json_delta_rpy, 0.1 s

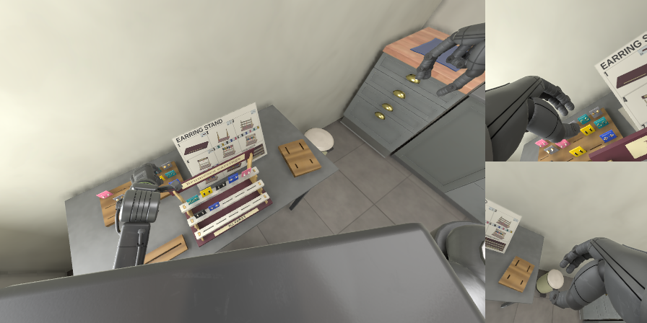R 359 -400 1371, 0 1 -100, 100 0 0, 36, tips 13 15 104, 20 63 105, 5 63 105, -9 34 56, -18 32 50. L 407 224 1056, 32 0 -95, -85 -45 -28, 19, tips 13 -24 105, 20 -55 105, 6 -55 106, -8 -33 55, -18 -33 50. Base. Camera 118 -11 1575, 51 -7 -86, -14 -99 0

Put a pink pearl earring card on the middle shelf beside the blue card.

{"left": {"position": {"x": 8.2, "y": 18.3, "z": -11.9}, "rotation": {"roll": -1.4, "pitch": 1.1, "yaw": -0.4}}}
